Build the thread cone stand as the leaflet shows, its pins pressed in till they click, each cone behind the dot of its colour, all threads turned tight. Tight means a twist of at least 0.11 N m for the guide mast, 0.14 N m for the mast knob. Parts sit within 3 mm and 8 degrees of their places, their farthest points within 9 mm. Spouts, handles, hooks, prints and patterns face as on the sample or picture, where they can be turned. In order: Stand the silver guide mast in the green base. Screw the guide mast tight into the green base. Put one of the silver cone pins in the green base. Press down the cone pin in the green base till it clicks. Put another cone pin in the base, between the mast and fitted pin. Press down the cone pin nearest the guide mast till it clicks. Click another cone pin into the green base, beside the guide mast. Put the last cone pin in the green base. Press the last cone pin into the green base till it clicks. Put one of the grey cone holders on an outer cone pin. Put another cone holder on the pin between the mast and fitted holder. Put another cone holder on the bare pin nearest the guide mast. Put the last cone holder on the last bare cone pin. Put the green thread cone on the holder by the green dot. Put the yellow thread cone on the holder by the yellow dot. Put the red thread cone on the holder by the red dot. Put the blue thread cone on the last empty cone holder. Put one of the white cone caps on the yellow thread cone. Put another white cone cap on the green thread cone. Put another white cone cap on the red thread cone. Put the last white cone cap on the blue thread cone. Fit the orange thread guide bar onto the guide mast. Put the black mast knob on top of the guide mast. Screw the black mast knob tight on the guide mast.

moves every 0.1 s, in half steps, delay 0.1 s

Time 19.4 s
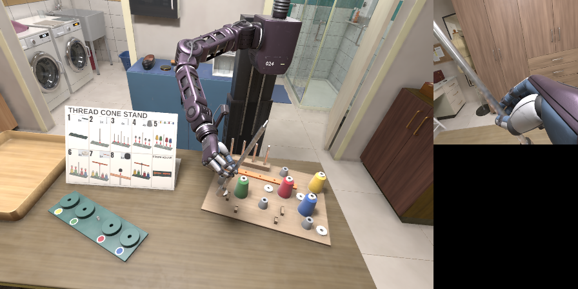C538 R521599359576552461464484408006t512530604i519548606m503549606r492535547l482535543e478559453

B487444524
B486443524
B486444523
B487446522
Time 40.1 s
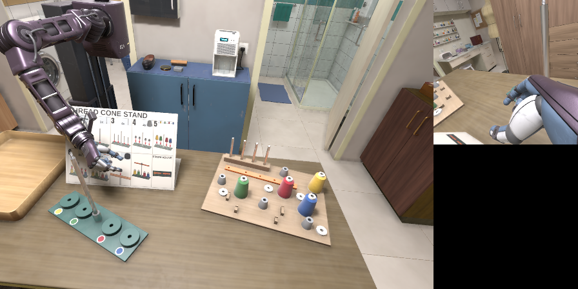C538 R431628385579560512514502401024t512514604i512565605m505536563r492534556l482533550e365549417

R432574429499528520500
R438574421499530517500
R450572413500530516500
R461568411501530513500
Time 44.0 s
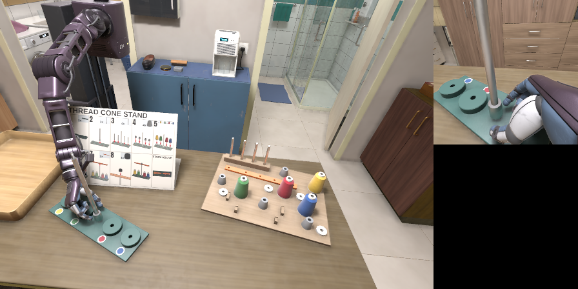C538 R420653359565575484476500403023t512514604i513564605m505536563r492534556l482533550e383570418

R492508509
R480510504
R478510506i500495500
R482510513i500493500
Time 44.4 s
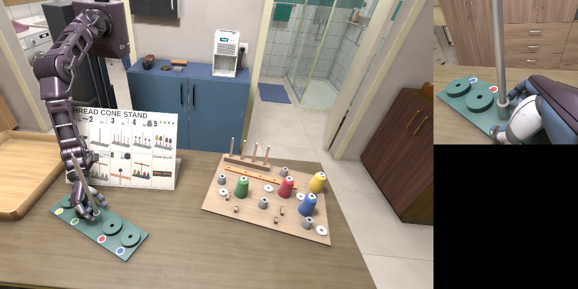C538 R421653361565575484476500403026t512514604i512570605m505536563r492534556l482533550e383569418

R495510515i500492500
R508510515i501493500
R518510508i501493500
R521510506
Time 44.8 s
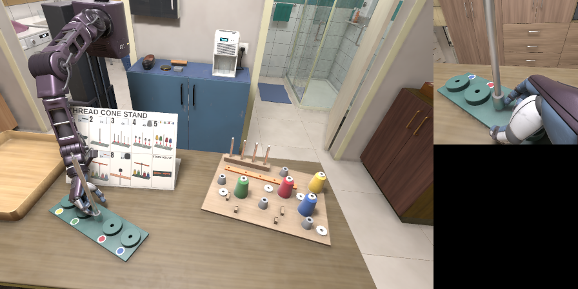C538 R419653365565575484476500403025t512514604i511567605m505536563r492534556l482533550e381567417

R509510508i501497499
R490510506i501500500
R466510477i500503500
R458510444i499504500
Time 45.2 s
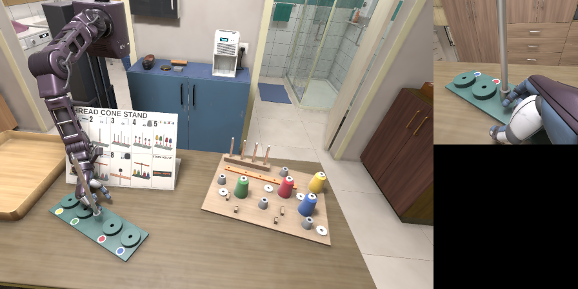C538 R421653368565575484476500403022t512514604i513560605m505536563r492534556l482533550e381566417

R496510429
R539512436i500502500e520500501
R542512469
R520510501
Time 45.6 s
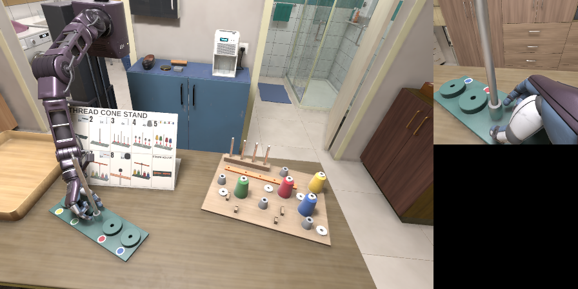C538 R420653359565575485477500403023t512514604i512564605m505536563r492534556l482533550e384570418

R492510509
R480510504i500498500
R477510507i500494500
R484508512i500493500
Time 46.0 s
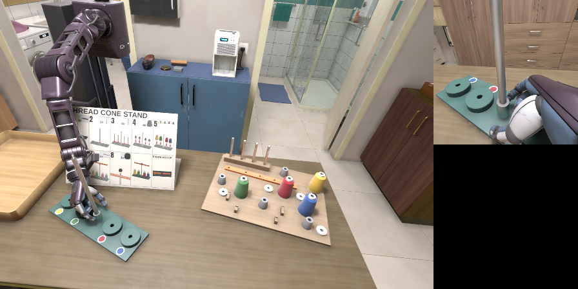C538 R420653361565575484476500403026t512514604i513570605m505536563r492534556l482533550e384569418

R496508514i500492500
R509510513
R518512508i501493499
R521512506i502493499
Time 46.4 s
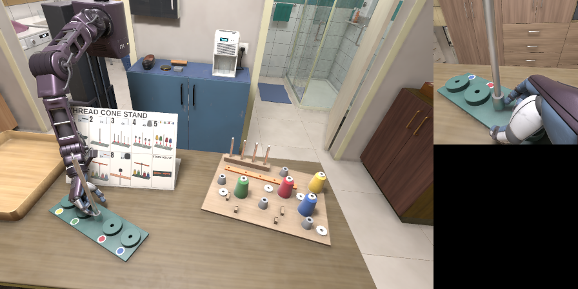C538 R419653365565575484476500403025t512514604i511567606m505536563r492534556l482533550e382566417

R509510508i502495499
R490508506i501500500
R466504477i500503501
R454502448i499504501
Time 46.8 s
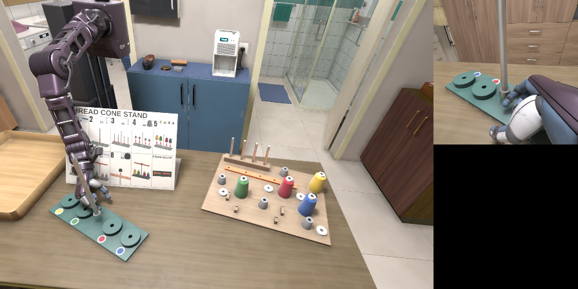C538 R421653368565575484476500403021t512514604i513560604m505536563r492534556l482533550e381565417

R466504450
hold
hold
hold
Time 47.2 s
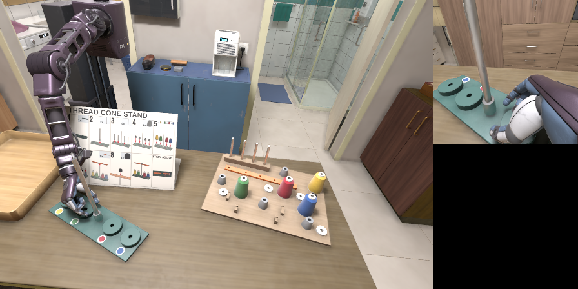C538 R414652362565574484476500403023t512514604i512564605m505536563r492534556l482533550e380566417

R496510490
hold
hold
R530516465
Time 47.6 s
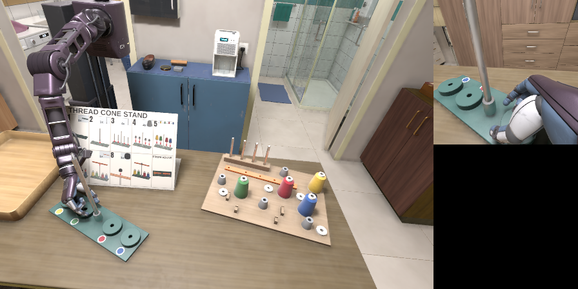C538 R414652362565574484476500403023t512514604i512564605m505536563r492534556l482533550e380566417

R558520448
R549520470
R517514501
R492510509
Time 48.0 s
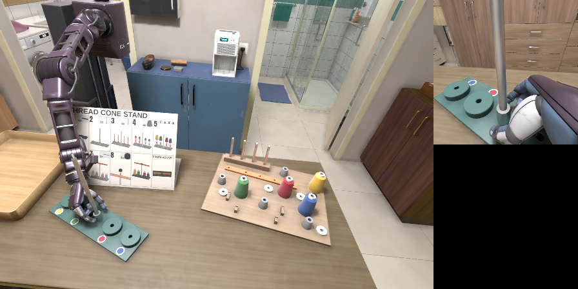C538 R422653358564575484476500403023t512514604i512564605m505536563r492534556l482533550e385571418

R480510504
R478510506
R482510513i501493499
R495510515i501492499
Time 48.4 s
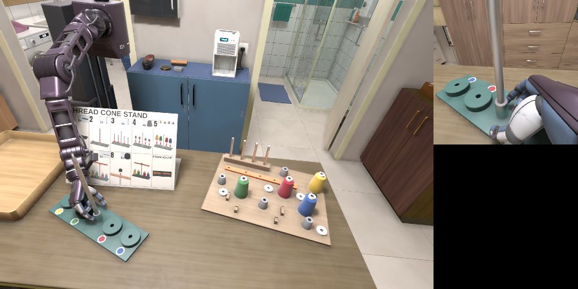C538 R420653361565575484476500403026t512514604i512570606m505536563r492534556l482533550e383568418

R508510515i501492499
R518510511i502492499
R522510507
R512510508i502494500
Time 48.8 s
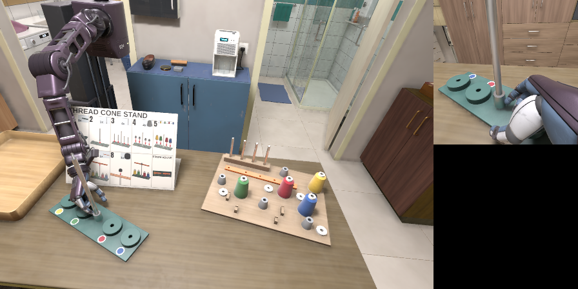C538 R419653366565575484476500403024t512514604i511565605m505536563r492534556l482533550e382566417

R493510507i501499501
R467510478i499503501
R458510444i499504500
R494512427i499503500
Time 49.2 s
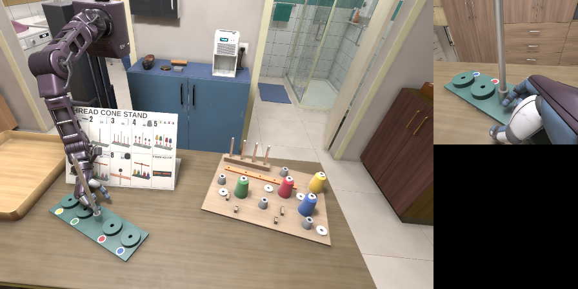C538 R419653367565574484476500403022t512514604i513561605m505536563r492534556l482533550e381566417

R538512434i500502500
R544512469
R518510503
R494510511
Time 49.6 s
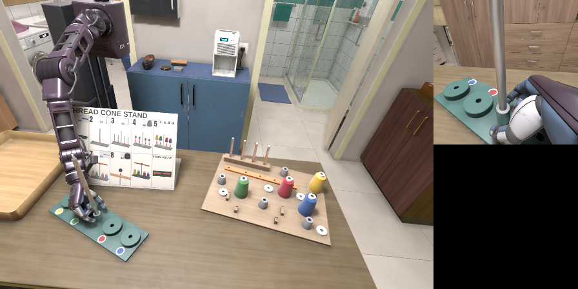C538 R422653358564575484476500403023t512514604i513564605m505536563r492534556l482533550e385571418

R480510504
R477510507i500494500
R482510513i500492500
R495510515i500491500
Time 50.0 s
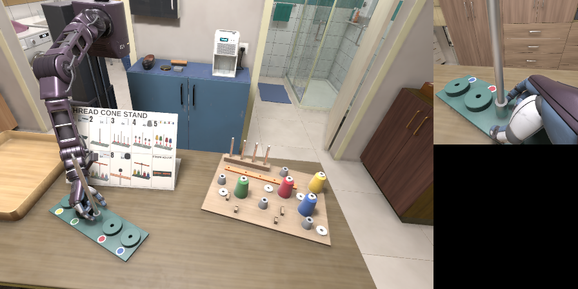C538 R420653361565575484476500403026t512514604i512570605m505536563r492534556l482533550e383568418

R509510513i501491499
R519510510
R524510509i502491499
R514510509i502494500
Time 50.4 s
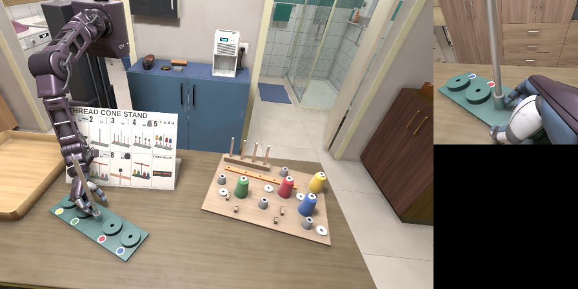C538 R419653366565575484476500403024t512514604i511565605m505536563r492534556l482533550e381567417

R493510507i501499500
R466510477i500503501
R458510444i499505500
R496512429i499504500
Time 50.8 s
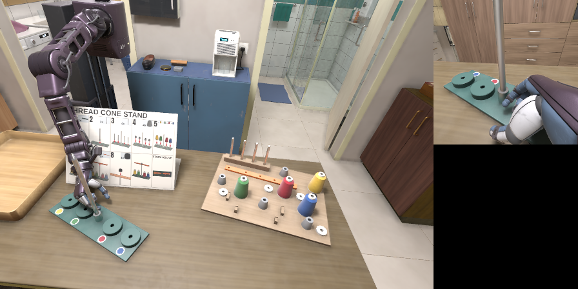C538 R419653367565575484476500403022t512514604i513561605m505536563r492534556l482533550e381566417

R539512436i500502500
R543512470
R520510501
R492510509
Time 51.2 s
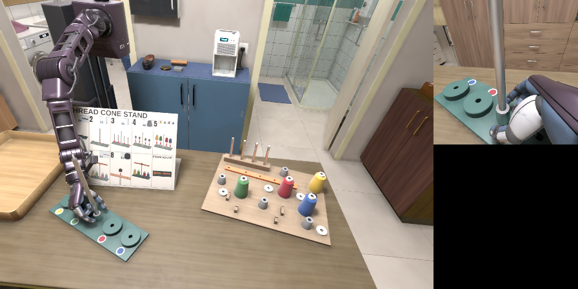C538 R422653358565575485476500403024t512514604i513565605m505536563r492534556l482533550e385571418

R480510504
R477510507i499494500
R482510513i500493500
R495510515i500492500
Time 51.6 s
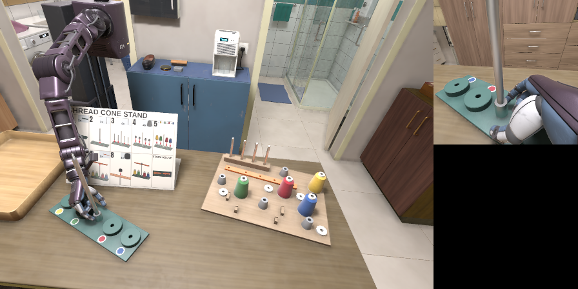C538 R420653361565575484476500403026t512514604i512570605m505536563r492534556l482533550e383569418

R510510515i501492499
R519510510i501492499
R524510506i502492499
R511510506i502495500
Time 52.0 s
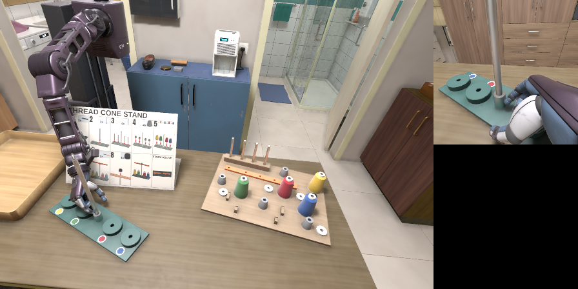C538 R420653366565575484476500403023t512514604i512564605m505536563r492534556l482533550e381567417

R490510506i501501500
R464504478i500504501
R454502448
R466504450
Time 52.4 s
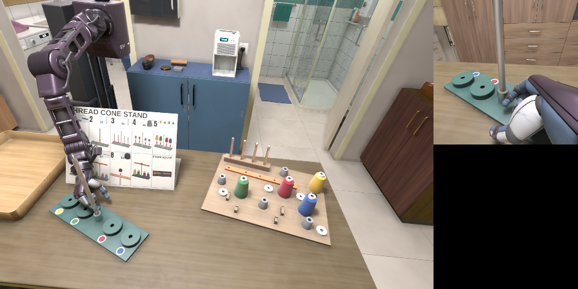C538 R419653367565575484476500403022t512514604i513562605m505536563r492534556l482533550e380566417

hold
hold
R499510490
hold
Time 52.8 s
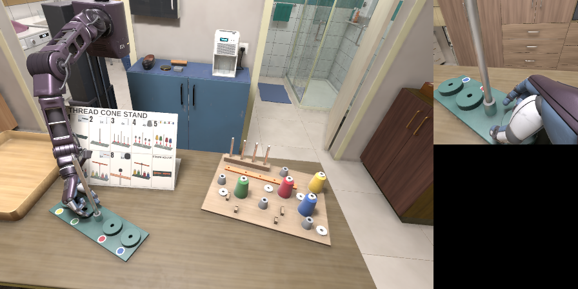C538 R415652362565575484476500403023t512514604i513564606m505536563r492534556l482533550e380566417

hold
R527516468
R555520451
R549518470
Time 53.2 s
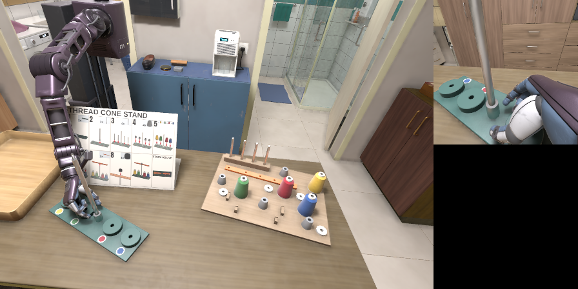C538 R418652360565574484476500403023t512514604i513564606m505536563r492534556l482533550e381568417

R517514501
R492510509
R480510504
R477510507
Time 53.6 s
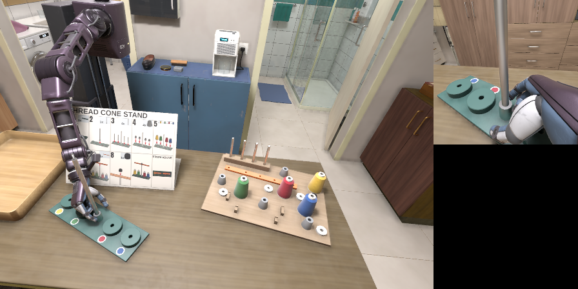C538 R422653360565574484476500403026t512514604i513570606m505536563r492534556l482533550e384570418

R482510513i499493499
R495510515i500491499
R509510516i500491499
R518510511i501492499
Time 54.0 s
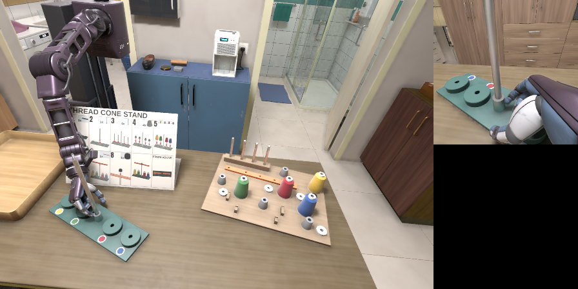C538 R419653364565575484476500403026t512514604i511568605m505536563r492534556l482533550e381567417

R522510507i502491499
R512510508i502494500
R491510508i501499500
R466510477i500503501
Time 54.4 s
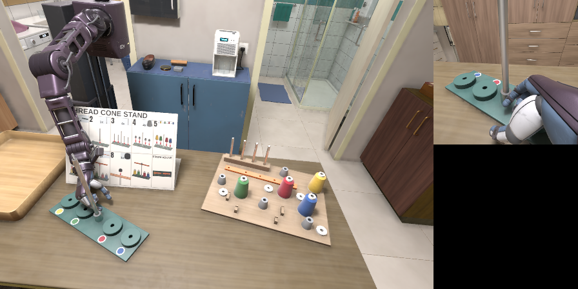C538 R422653368565575484476500403021t512514604i513560604m505536563r492534556l482533550e381566417

R460510442i499505501
R497512428
R539512436i500502500
R543512470
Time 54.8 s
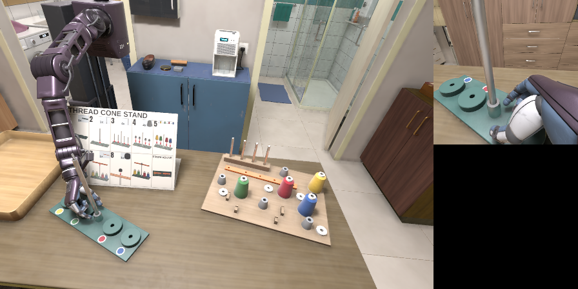C538 R419653359565575484476500403023t512514604i512564605m505536563r492534556l482533550e382569418

R518510503
R492508509
R480510504
R477512507i500495500
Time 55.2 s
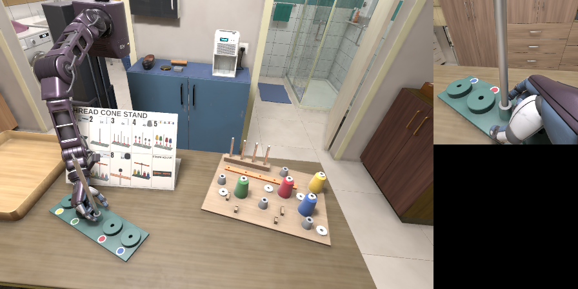C538 R422653360565575484476500403026t512514604i513570605m505536563r492534556l482533550e383570418

R482510513i500493500
R496510517i500492500
R510510515i500492499
R519510510501498499500i501491499
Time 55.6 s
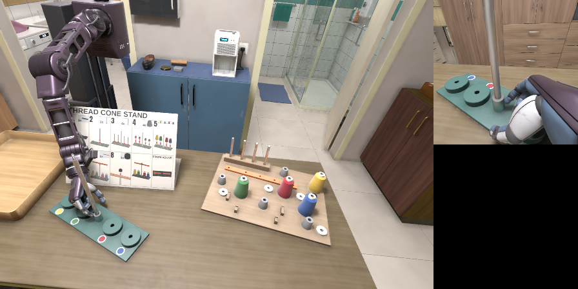C538 R419653364565575484476500403026t512514604i511569606m505536563r492534556l482533550e381567417

R522512507
R512510508i502494500
R493510507i501499500
R466508477i500503500
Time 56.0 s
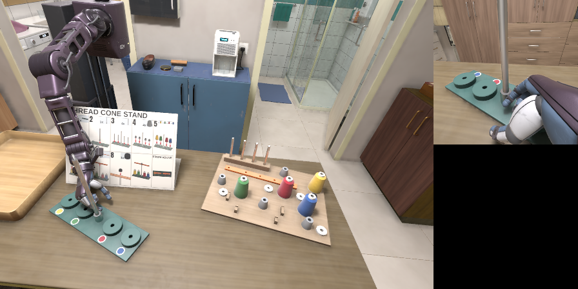C538 R422653368565575484476500403021t512514604i513560605m505536563r492534556l482533550e381566417

R458510444i499504500
R496512429e507496499
R541512434
R544512469
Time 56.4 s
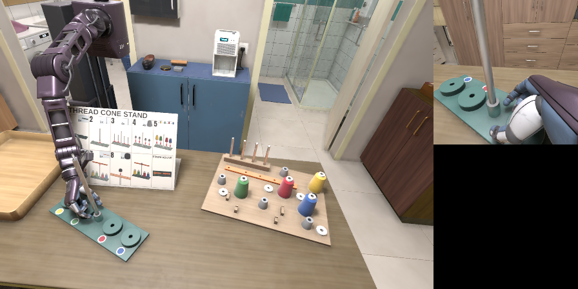C538 R419653360565575485477500403023t512514604i512564605m505536563r492534556l482533550e382569418

R517512501
R492508509
R480510504i501498500
R478512506i501494500
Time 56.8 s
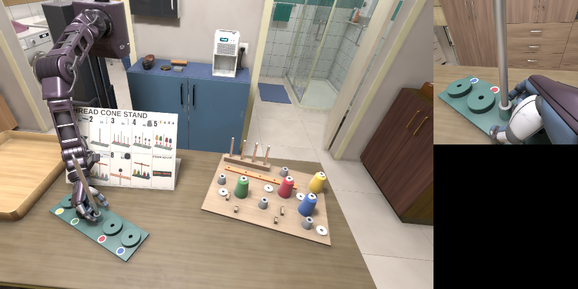C538 R422653360565574484476500403026t512514604i512570605m505536563r492534556l482533550e384569418

R482510513i501493500
R495510515i500492500
R508510515i500491500
R519510510i501491500
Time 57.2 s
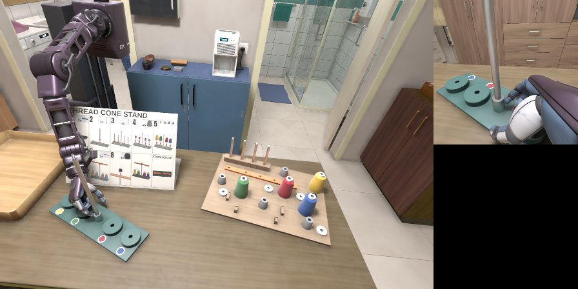C538 R419653364565575484476500403026t512514604i511569605m505536563r492534556l482533550e382567417

R522512507
R514512509i502493500
R493510507i501500500
R466504477i500504500
